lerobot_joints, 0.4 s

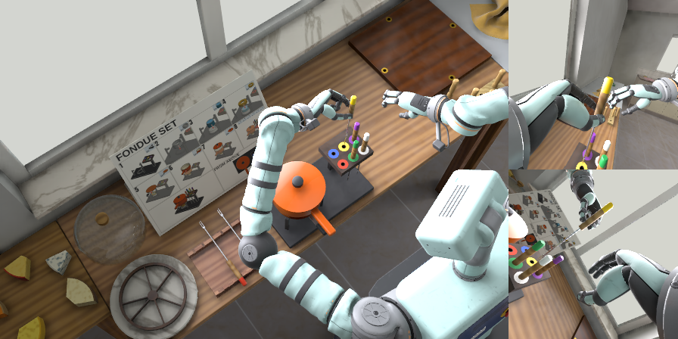R joints 148 88 -107 138 -133 63 -127, 468 -147 320, 45 2 -89, 82 39 42, 38, tips 12 14 104, 18 64 105, 3 65 106. L joints 88 40 -32 82 140 -77 52, 510 -33 366, -57 -66 -49, -70 71 -13, 3, tips 13 -28 104, 13 -50 105, 6 -38 55. Torso joints 185. Base. Camera 8 530 1558, 38 -22 -90, -57 -82 -5
{"right_j1.pos": 148.2, "right_j2.pos": 88.0, "right_j3.pos": -107.0, "right_j4.pos": 138.4, "right_j5.pos": -133.1, "right_j6.pos": 63.3, "right_j7.pos": -127.0, "right_grip.pos": 47, "right_thumb_x.pos": 12.2, "right_thumb_y.pos": 14.0, "right_thumb_z.pos": 104.5, "right_index_x.pos": 17.6, "right_index_y.pos": 64.1, "right_index_z.pos": 105.3, "right_middle_x.pos": 3.4, "right_middle_y.pos": 64.5, "right_middle_z.pos": 105.8, "left_j1.pos": 87.6, "left_j2.pos": 39.8, "left_j3.pos": -32.1, "left_j4.pos": 81.9, "left_j5.pos": 139.5, "left_j6.pos": -76.5, "left_j7.pos": 51.8, "left_grip.pos": 4, "left_thumb_x.pos": 12.7, "left_thumb_y.pos": -27.9, "left_thumb_z.pos": 104.0, "left_index_x.pos": 13.1, "left_index_y.pos": -50.1, "left_index_z.pos": 105.4, "left_middle_x.pos": 5.6, "left_middle_y.pos": -37.6, "left_middle_z.pos": 54.9, "t1.pos": 185.0, "forward.pos": 0.0, "left.pos": 0.0, "turn_left.pos": 0.0}

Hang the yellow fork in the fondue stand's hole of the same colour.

{"right_j1.pos": 148.2, "right_j2.pos": 88.0, "right_j3.pos": -107.0, "right_j4.pos": 138.4, "right_j5.pos": -133.1, "right_j6.pos": 63.3, "right_j7.pos": -127.0, "right_grip.pos": 47, "right_thumb_x.pos": 12.3, "right_thumb_y.pos": 13.7, "right_thumb_z.pos": 104.5, "right_index_x.pos": 17.6, "right_index_y.pos": 64.9, "right_index_z.pos": 105.2, "right_middle_x.pos": 3.4, "right_middle_y.pos": 64.0, "right_middle_z.pos": 105.8, "left_j1.pos": 85.7, "left_j2.pos": 40.6, "left_j3.pos": -31.8, "left_j4.pos": 84.0, "left_j5.pos": 139.2, "left_j6.pos": -76.0, "left_j7.pos": 51.6, "left_grip.pos": 0, "left_thumb_x.pos": 13.6, "left_thumb_y.pos": -34.1, "left_thumb_z.pos": 102.3, "left_index_x.pos": 13.9, "left_index_y.pos": -44.7, "left_index_z.pos": 103.9, "left_middle_x.pos": 5.5, "left_middle_y.pos": -37.6, "left_middle_z.pos": 54.7, "t1.pos": 185.0, "forward.pos": 0.0, "left.pos": 0.0, "turn_left.pos": 0.0}
